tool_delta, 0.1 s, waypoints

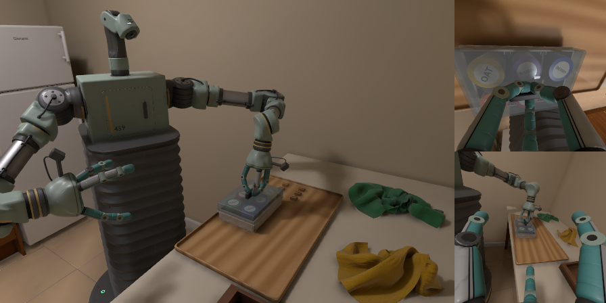R -252 319 598, 78 7 63, 59 27 -76, 142, tips 0 -82 147, 71 41 147, -71 41 147. L 88 498 866, -15 97 -17, -4 -17 -98, 6, tips 0 6 145, 5 -2 145, -17 -11 145. Base. Camera 1384, 0 37 93, 100 1 0

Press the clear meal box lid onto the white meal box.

R500500500 L500500500500500500507t500504500i504498500m497498500 B500500500
